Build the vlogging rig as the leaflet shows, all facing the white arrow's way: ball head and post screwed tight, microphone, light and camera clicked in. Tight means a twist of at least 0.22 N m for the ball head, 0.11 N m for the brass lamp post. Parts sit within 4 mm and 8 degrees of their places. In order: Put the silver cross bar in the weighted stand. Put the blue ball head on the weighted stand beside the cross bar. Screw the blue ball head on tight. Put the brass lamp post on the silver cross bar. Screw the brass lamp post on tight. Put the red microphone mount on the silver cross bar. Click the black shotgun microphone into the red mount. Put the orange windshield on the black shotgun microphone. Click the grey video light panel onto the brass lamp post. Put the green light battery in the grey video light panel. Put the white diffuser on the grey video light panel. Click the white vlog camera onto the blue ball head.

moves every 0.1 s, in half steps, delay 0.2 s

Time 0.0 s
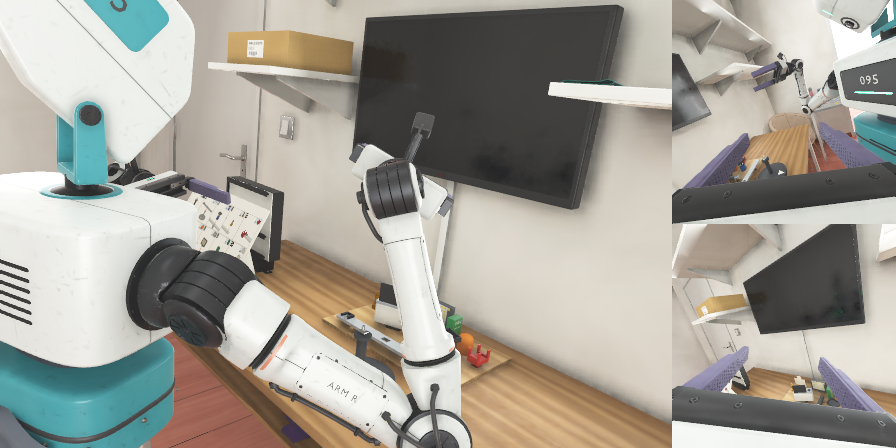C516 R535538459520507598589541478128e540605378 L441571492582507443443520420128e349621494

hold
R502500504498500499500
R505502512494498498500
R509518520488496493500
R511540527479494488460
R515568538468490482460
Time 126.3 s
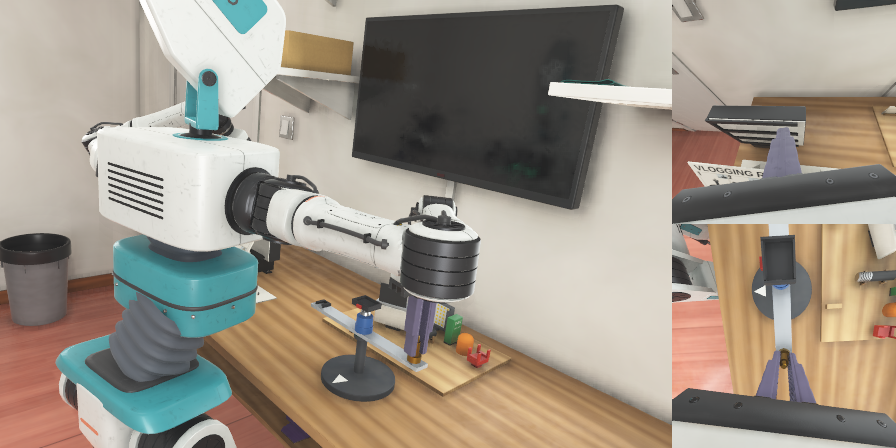C516 R550622459500600500592500539015e536551386 L446575622539574554579503439000e351557585

R499500502502614501500
R499500502503614499500e496504495
R500500500503614499500
R500502500503612499500
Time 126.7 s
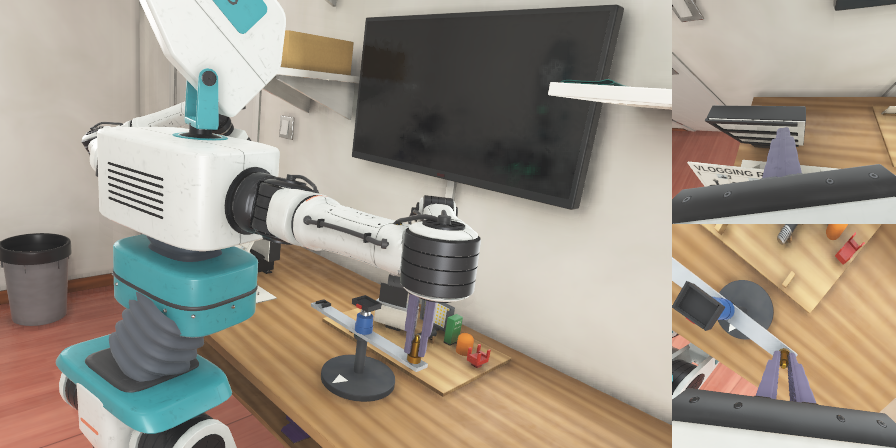C516 R550622459500600500590500456015e536551386 L446575622539574554579503439000e351557585

R500502500502614501500
R500502500502614501500
R500502500502614501500e499504502
R500502500502614501500
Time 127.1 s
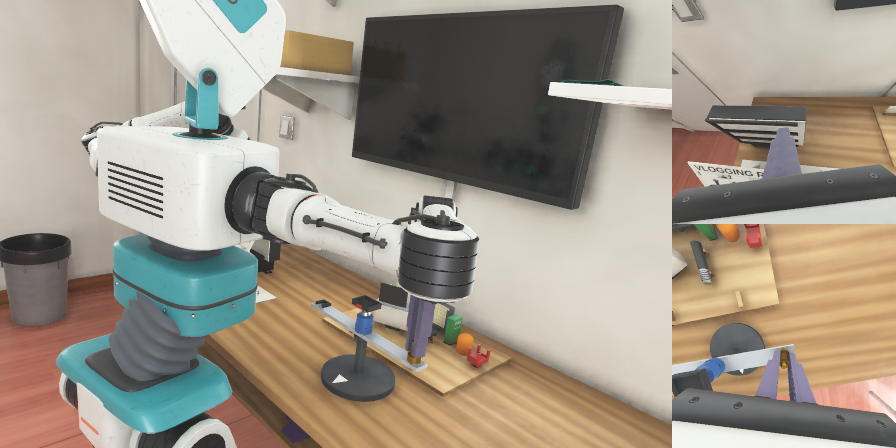C516 R550622459500600500526500403015e536551385 L446575622539574554579503439000e351557585

R500502500501612498500
R500502500500612500500
R500502500502612501500e498504499
R500502500500600500500
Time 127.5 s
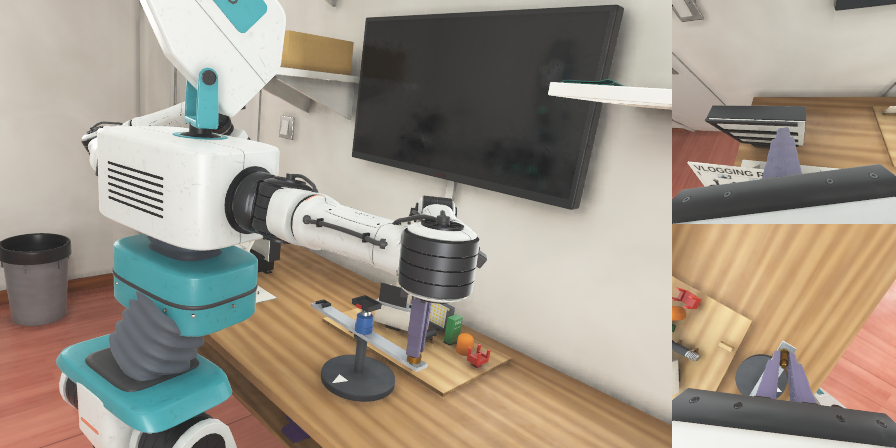C516 R550622459500600500444500417015e536551385 L446575622539574554579503439000e351557585

R500502500500582500500
R500502500500548500500
hold
hold
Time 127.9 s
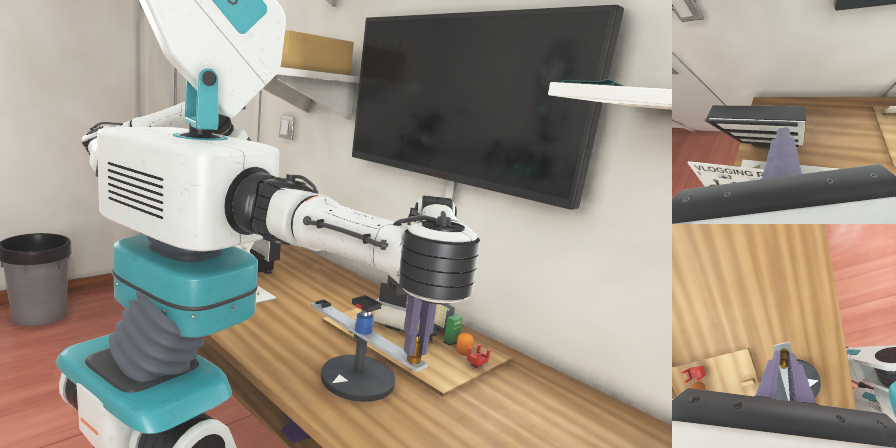C516 R550622459500600500403500476015e536552385 L446575622539574554579503439000e351557585

hold
R500500500501500498519
hold
hold
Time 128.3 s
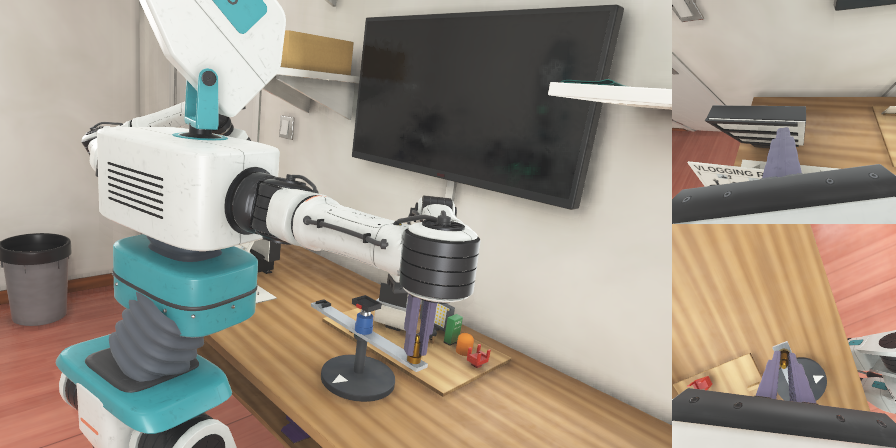C516 R550622459501600500401500484015e536551385 L446575622539574554579503439000e351557585

hold
R500500500
hold
R500500500500482500500
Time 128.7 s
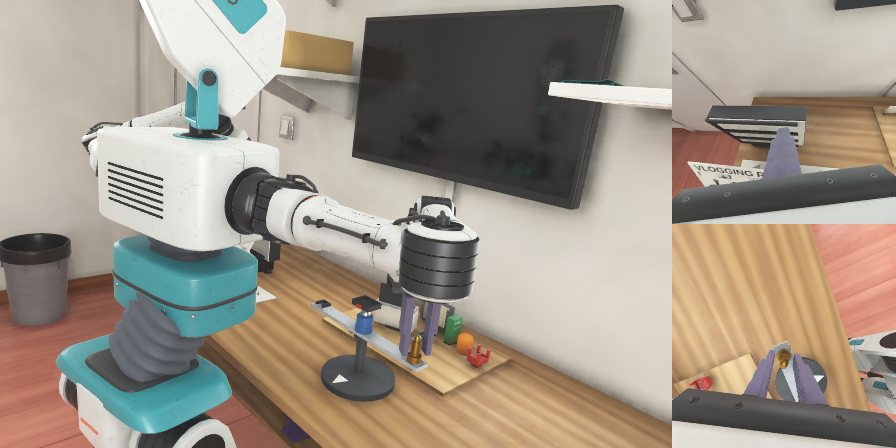C516 R550622459501600500401501484034e536551385 L446575622539574554579503439000e351557585

R500500500500450500500
R500500500500422500500
R500500500500402500500
R500500500500392500500e500508500
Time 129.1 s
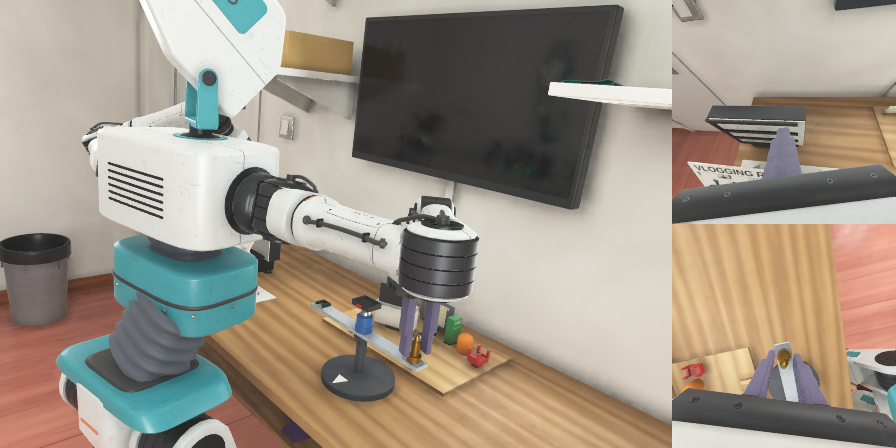C516 R550622459501600500409501460034e536551385 L446575622539574554579503439000e351557585

R500500500500390500500
R500500500500390500500
R500500500500390500500
R500500500501388498500
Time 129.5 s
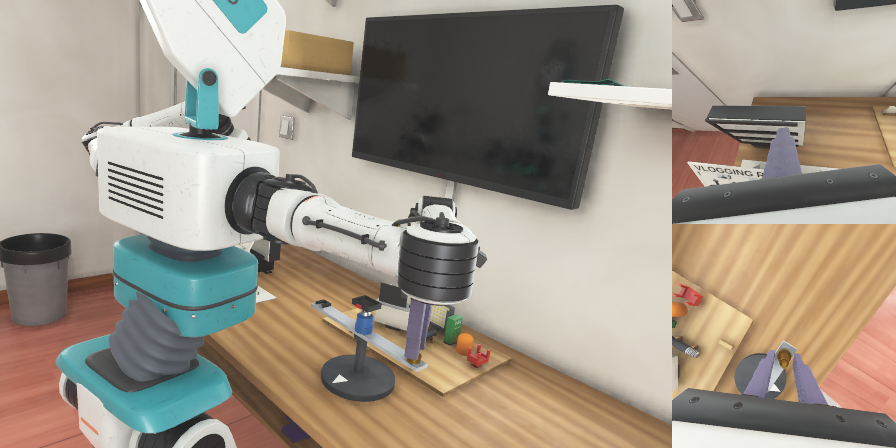C516 R550622459500600501465501406034e536552385 L446575622539574554579503439000e351557585

R500500500501388498500
R500500500500390500500e501508498
R500500500500390500500
R502500501501388498500
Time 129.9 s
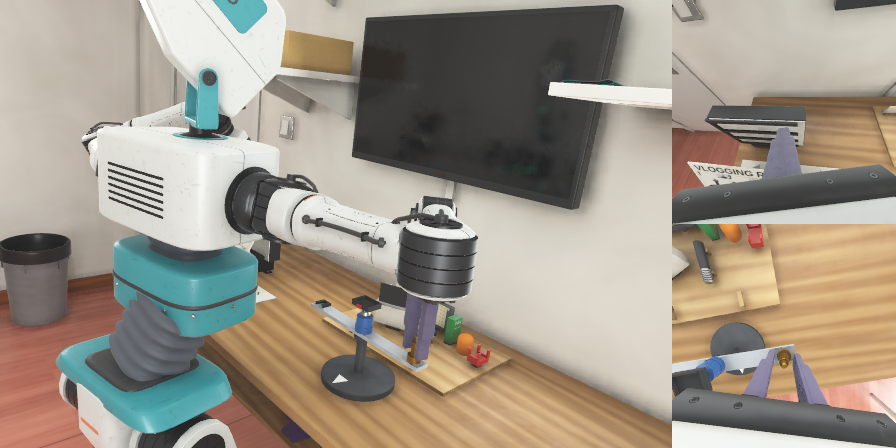C516 R550622459500600501546501411034e535551385 L446575622539574554579503439000e351557585

R500500500499388497500
R500500500498390499500
R500500500500390500500
R500500500500388500500e502506501
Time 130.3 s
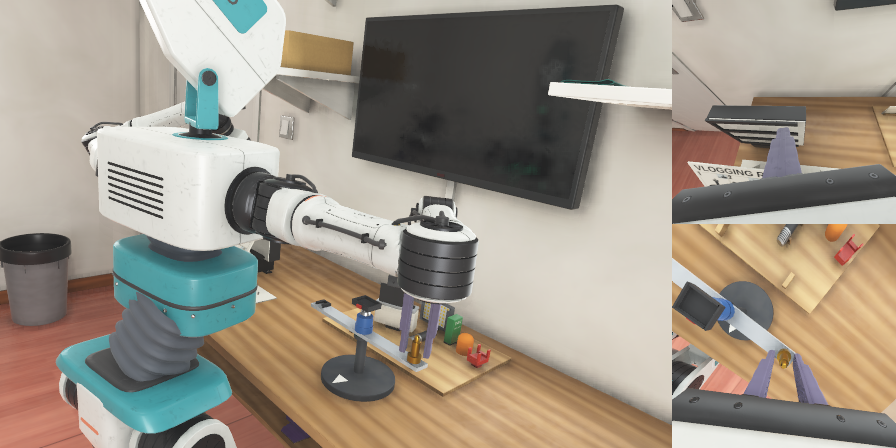C516 R550622459500600501597500475034e536551385 L446575622539574554579503439000e351557585

R498500499500388500500
R500500500500390500500
R500502500500390500500
R500500500500390500500
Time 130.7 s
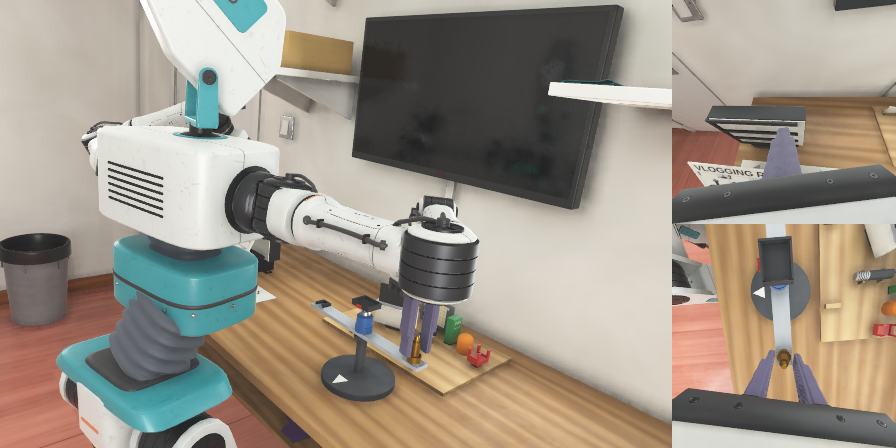C516 R550622459500600501583500555034e536552385 L446575622539574554579503439000e351557585

R500500500498388499500e503504499
R500500500498388499500
R500500500500390500500
R500500500500398500500
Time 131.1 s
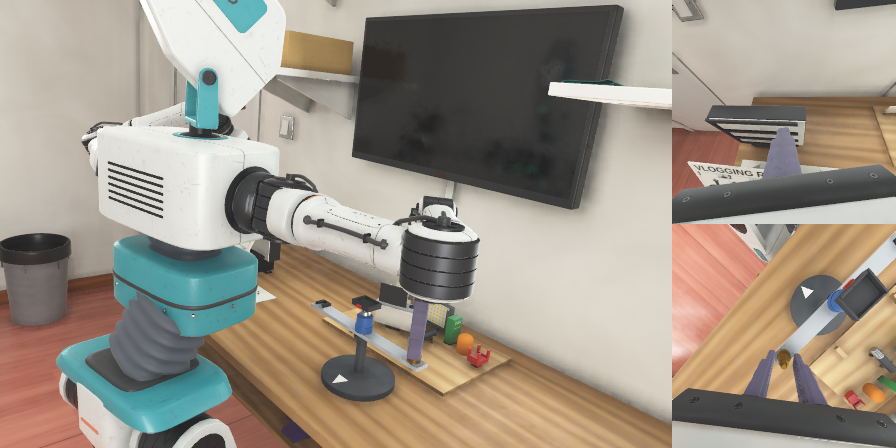C516 R550623459500600500515500599034e536552385 L446575622539574554579503439000e351557585

R500500500500410500500
R500500500500436500466e499504497
R500500500500470500500
hold
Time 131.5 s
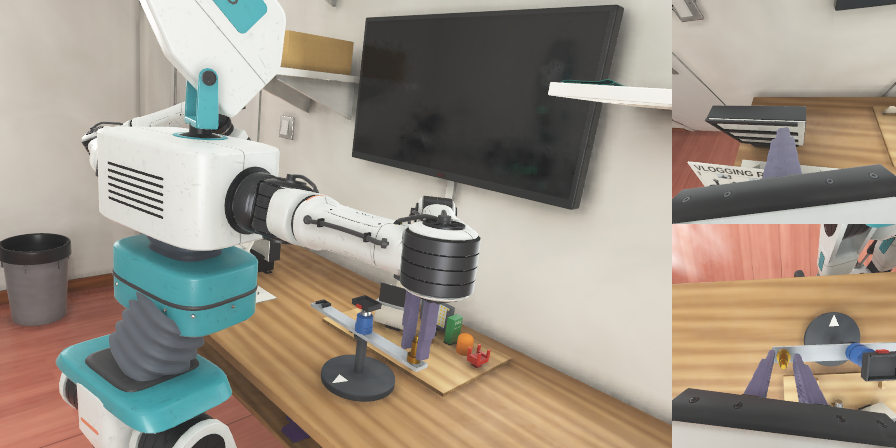C516 R550622459500600500446500584034e536551386 L446575622539574554579503439000e351557585

hold
hold
hold
R500500500500518500500
R500500500500550500500
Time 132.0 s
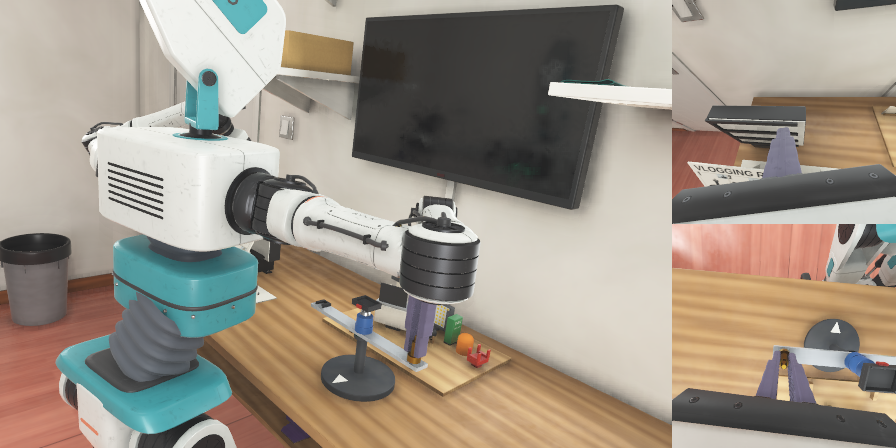C516 R550622459500600500440500580014e536552385 L446575622539574554579503439000e351557585

R500500500500578500500
R500500500500598500500
R500500500500608500500e502506501
R500500500500610500500
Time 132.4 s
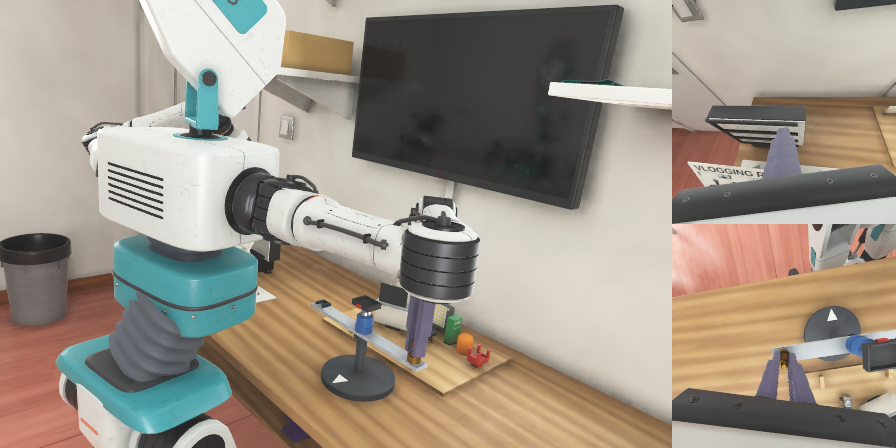C516 R550622459500600500470500595014e536551385 L446575622539574554579503439000e351557585

R500500500500610500500
R500500500500610500500
R500500500502612501500
R500500500502612501500e496502498
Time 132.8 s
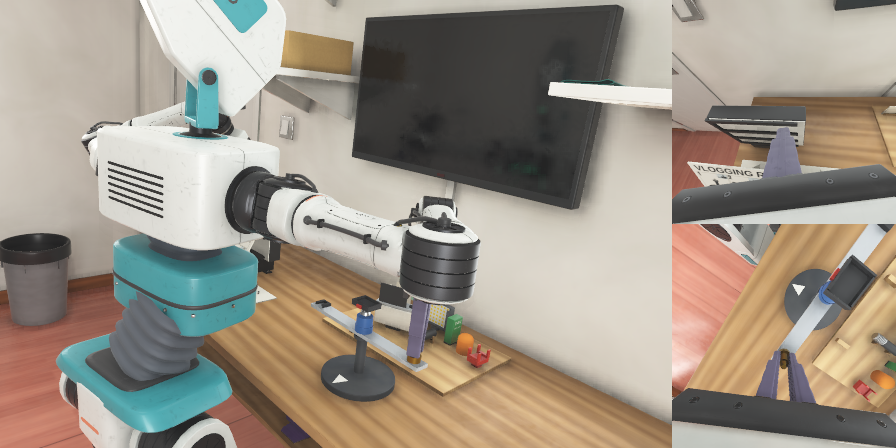C516 R550622459500600500549500587014e536552385 L446575622539574554579503439000e351557585

R500500500500610500500
R500500500502610501500
R500500500502612501500
R500500500500612500500e499502497
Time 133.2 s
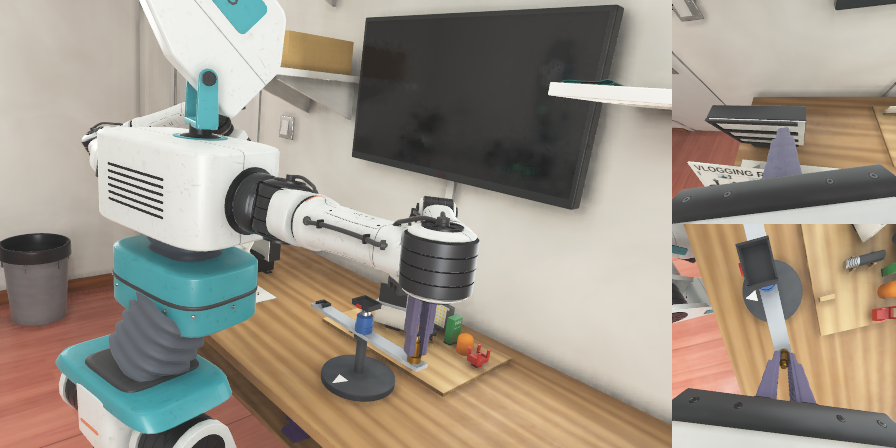C516 R550623459500600500598500522014e536552385 L446575622539574554579503439000e351557585

R500500500500612500500
R500500500502612501500
R500500500502610501500
R500500500502610501500e498502499
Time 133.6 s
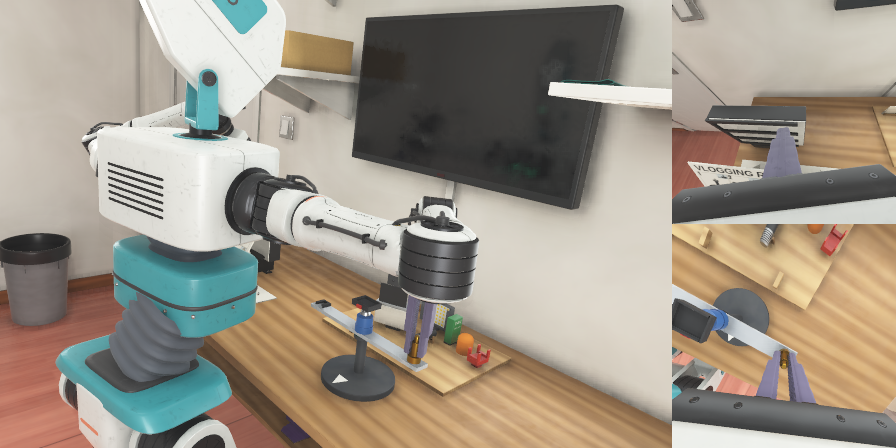C516 R550623459500600501582500442014e536551385 L446575622539574554579503439000e351557585

R500500500502612501500
R500500500502612501500
R500500500502610501500e497502496
R500500500502610501500
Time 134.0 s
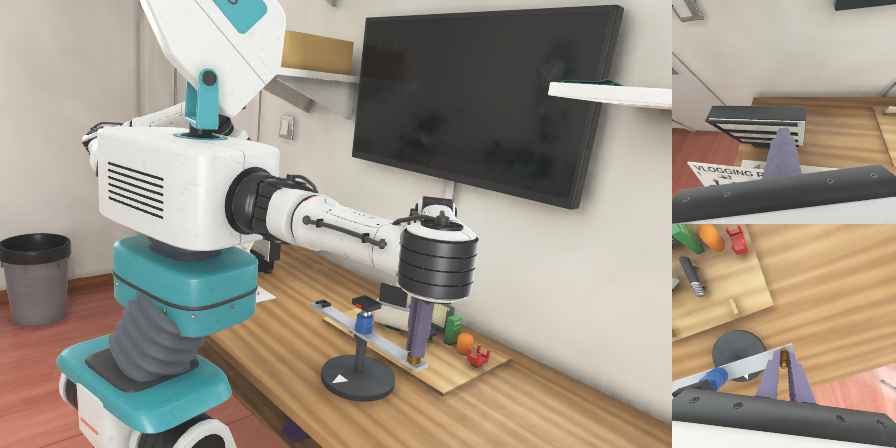C516 R550623459501600501512500401014e536551385 L446575622539574554579503439000e351557585

R500500500502612501500
R500500500502612501500
R500500500502606501500e497504496
R500500500500592500500
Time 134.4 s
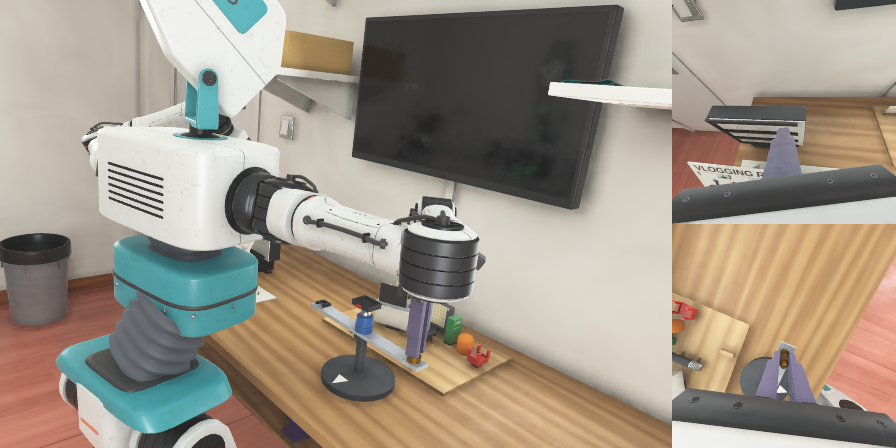C516 R550623459501600500435501424015e536551385 L446575622539574554579503439000e351557585

R500500500500564500500
R500500500500530500500
hold
R500500500501502498500
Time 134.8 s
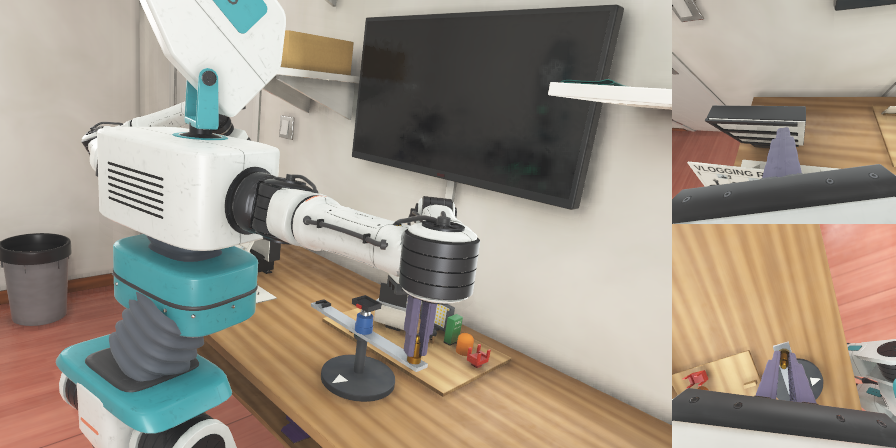C516 R550623459500600500402500479015e536552385 L446575622539574554579503439000e351557585

hold
hold
R500500500500502500521
hold
hold
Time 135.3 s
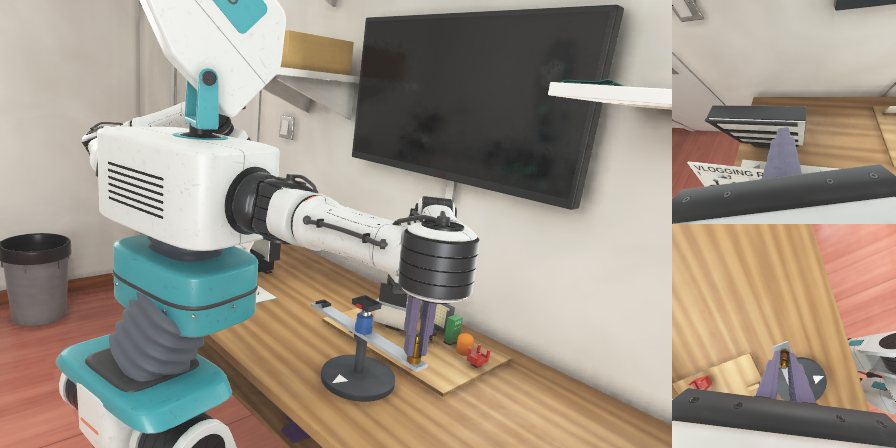C516 R550623459500600500401500483015e536551385 L446575622539574554579503439000e351557585

R500500500501500498500
hold
hold
hold
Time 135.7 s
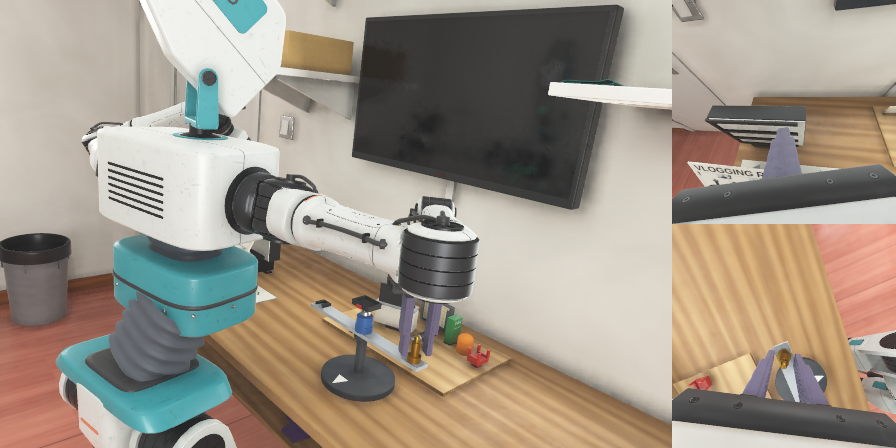C516 R550623459501600500401501483036e536551385 L446575622539574554579503439000e351557585

hold
R500474500
R500450500
R498442499
R500448500
R507462508501498498500
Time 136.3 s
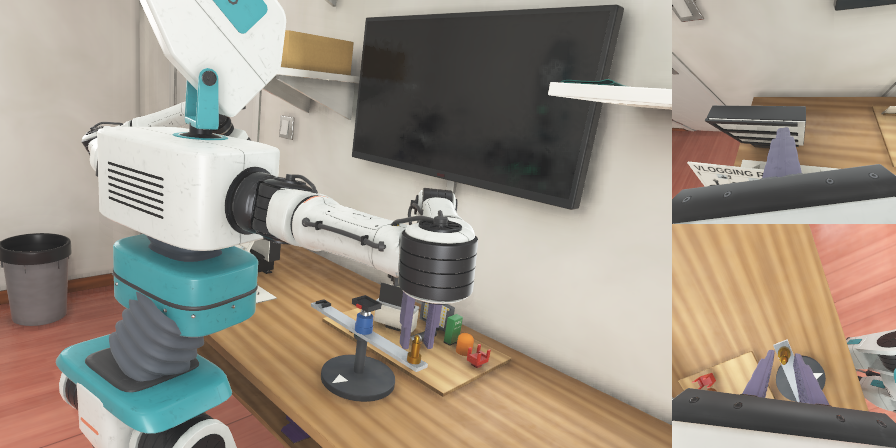C516 R550617459501600501401501483036e536552385 L446575622539574554579503439000e351557585

R516478517503496495500
R531492527504494488500
R545504539506490480526
R563516557509484473500
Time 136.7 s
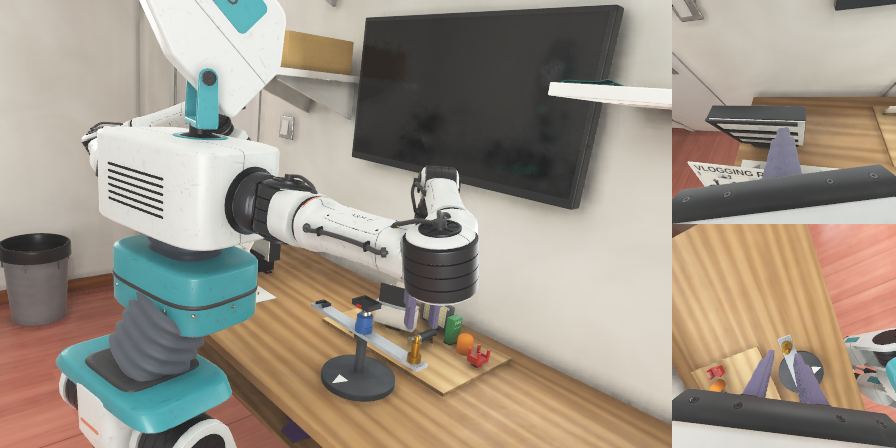C516 R552609461503600502402503482036e537552386 L446575622539574554579503439000e351557585

R576524571509480469500
R583532579508480472500
R584536582504478479500
R582540581497478492500
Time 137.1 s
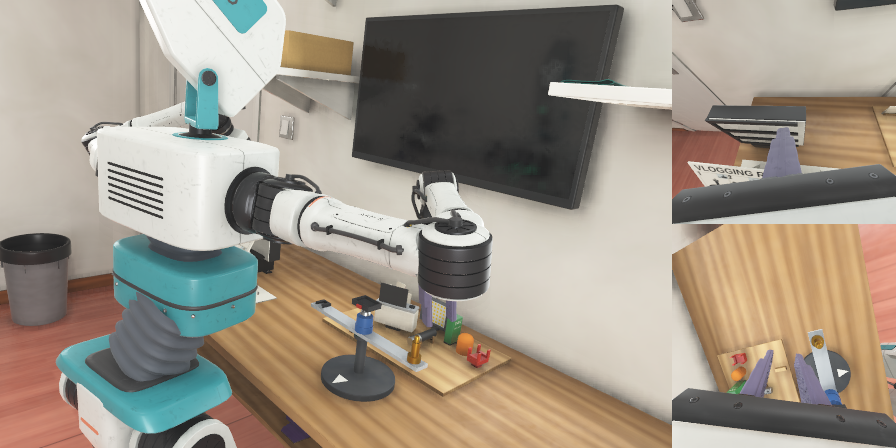C516 R565611472520598508406522472050e543553392 L446575622539574554579503439000e351557585

R579542577494478503500
R574546575488478514500e550520598
R569548572486478522500
R560546563484482526500
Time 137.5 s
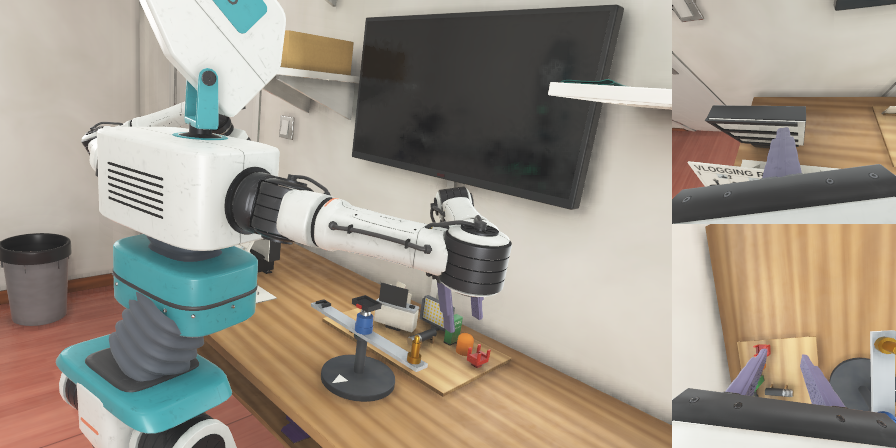C516 R583620490524596511414527457062e554557408 L446575622539574554579503439000e351557585

R547546549487486525500
R532542535491490518500
R520538522495494509500
R511538510
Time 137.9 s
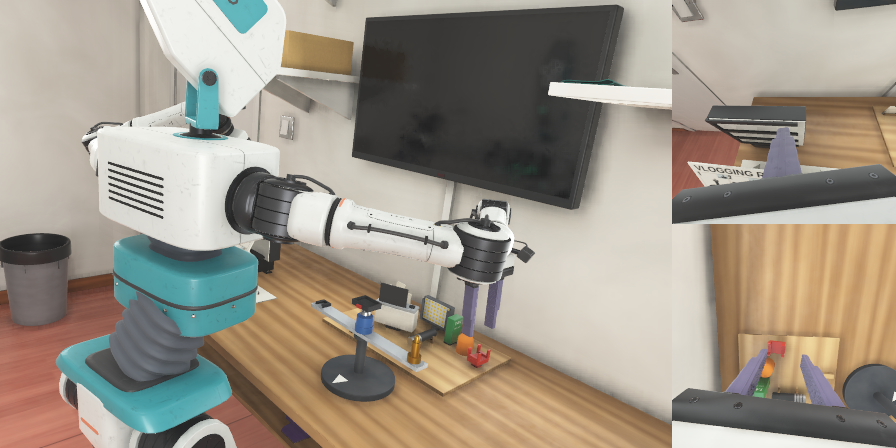C516 R595630503504600502417505444062e562562433 L446575622539574554579503439000e351557585

R504534505
R502522501
hold
R500500500500500500500
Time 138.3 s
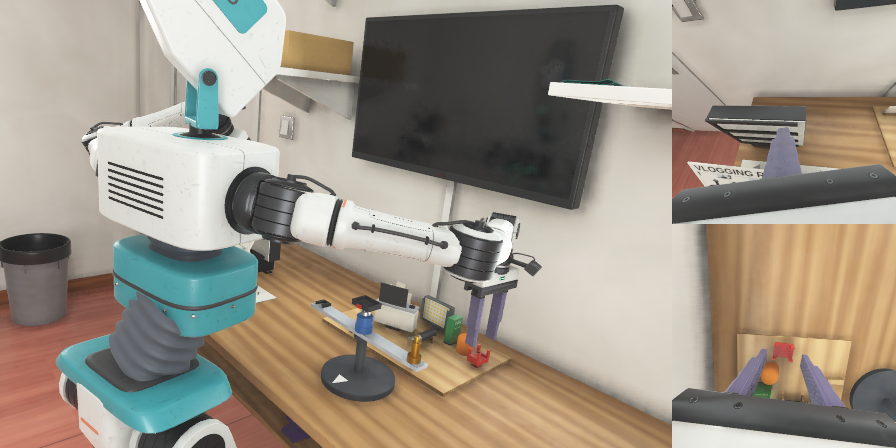C516 R598638506500600500419500441062e563565440 L446575622539574554579503439000e351557585

hold
hold
R502516501500498500500
R503532499
R501540498
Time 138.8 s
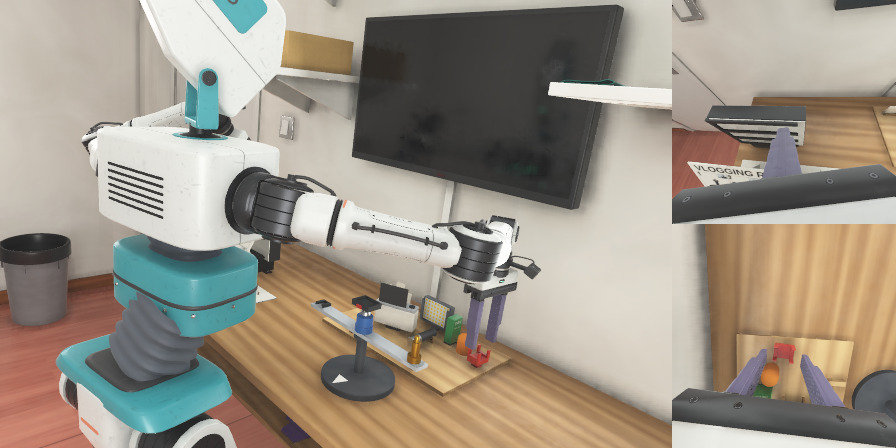C516 R598639506500600500419500441062e563565440 L446575622539574554579503439000e351557585

R500536500
R499534502
R500530500
R500518500
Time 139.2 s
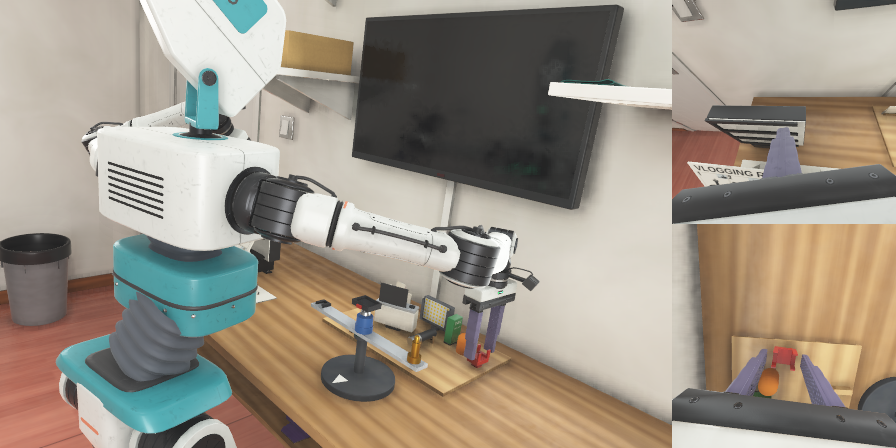C516 R598647506500600500419500441062e562568441 L446575622539574554579503439000e351557585

hold
R500500500
R500500500502500501460
R500500500502500501460
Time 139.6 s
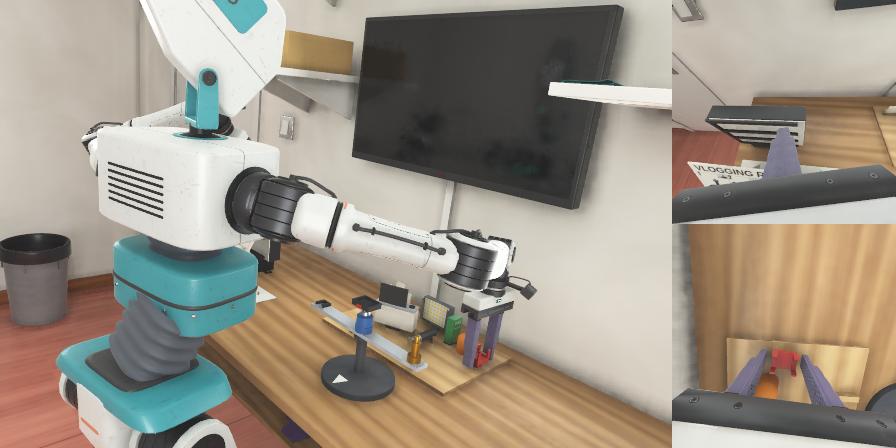C516 R598651506500600500419500441062e562570442 L446575622539574554579503439000e351557585

R500500500500500500460
hold
hold
R500500500500500500460
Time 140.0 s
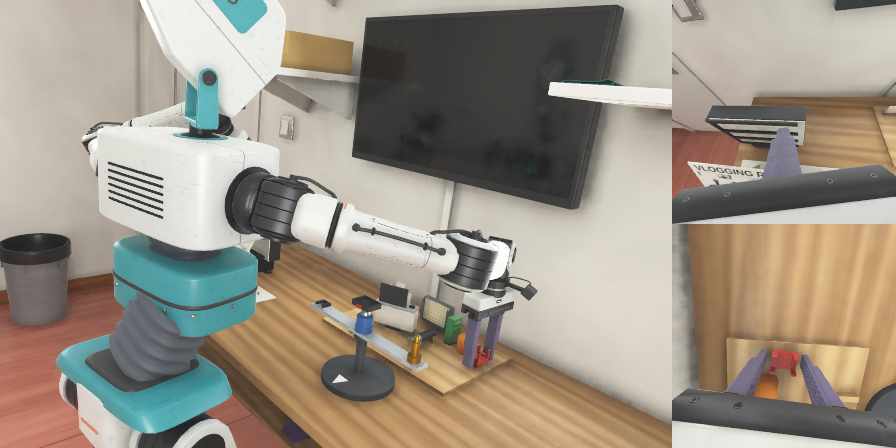C516 R598651506500600500419500441051e562570442 L446575622539574554579503439000e351557585

R500500500500500500490
R500500500500500500490
R500500500500500500490
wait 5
R498476499
R494452499500498500500
R480440499500488500500
R462440500500474500500
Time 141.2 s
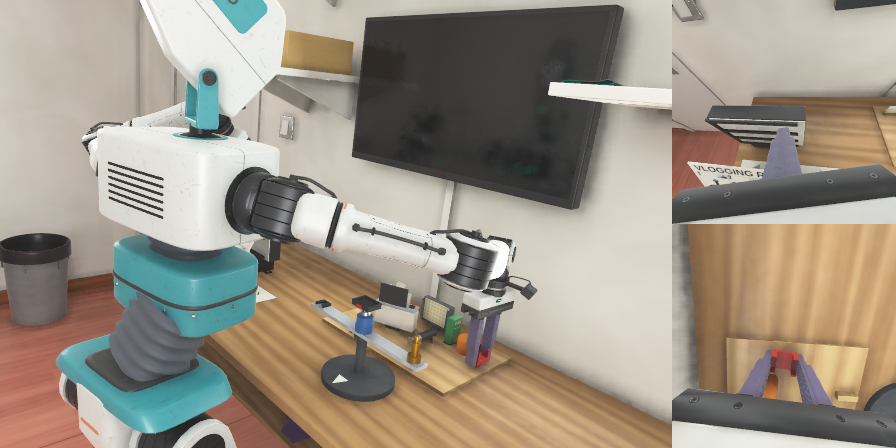C516 R598649506500600500420500441041e562569441 L446575622539574554579503439000e351557585

R448440500500456500500
R437442499499440502500
R429450497499434502500
R429456497499434502500
